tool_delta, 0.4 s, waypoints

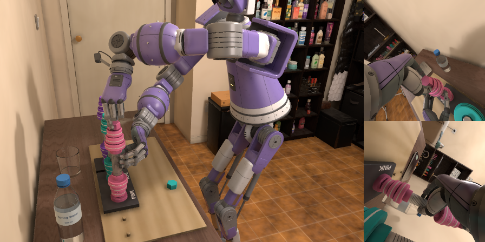R -178 520 817, -69 15 -70, 71 0 -70, 26, tips 15 26 125, 21 66 126, 4 67 125, -13 67 121. L -185 387 812, 1 100 0, 9 0 100, 16, tips 16 -24 124, 15 -67 126, 6 -44 72, -10 -40 64. Base. Camera 677, 1 42 91, 100 -3 0

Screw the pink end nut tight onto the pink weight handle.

R500500500500500500497t500502500i500499500m500500500r500500500 L500501500500500598485t500483496i503518495m500500496r500500495 B500500500
